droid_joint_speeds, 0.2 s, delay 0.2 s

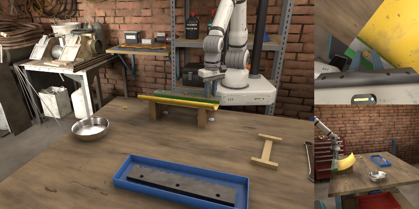R joints 29 10 126 0 45 125, 402 -192 97, 0 0 -100, 44 -90 0, 25. Torso joints 421. Base. Camera 1416 -352 529, -90 -7 -43, -6 100 -4

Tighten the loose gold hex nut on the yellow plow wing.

[0.00, -0.01, 0.01, 0.00, -0.02, -2.01, 0.77, 0.000, 0.000, 0.000, 0.00]
